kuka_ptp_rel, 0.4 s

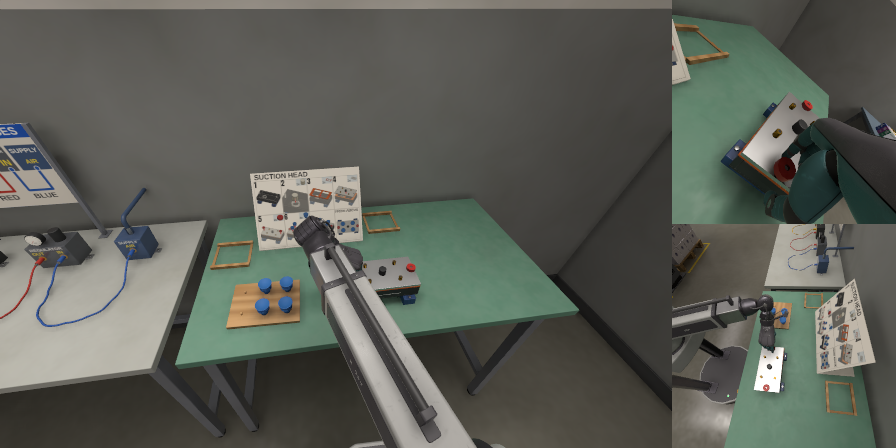R joints -19 93 75 -36 -102 101, 596 70 949, 1 0 -100, 5 -100 0, 23, tips 16 21 122, 16 81 123, 7 37 86, -8 32 79, -18 32 70. Torso joints 622. Base. Camera 39 163 1612, 77 -7 -63, -9 -100 0

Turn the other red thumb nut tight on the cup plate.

PTP_REL {A1 -0.02, A2 0.00, A3 -1.1, A4 0.00, A5 -0.01, A6 0.01}
GRIP(7.0)
SET_index({index_x 0.3, index_y -10.2, index_z 0.3})
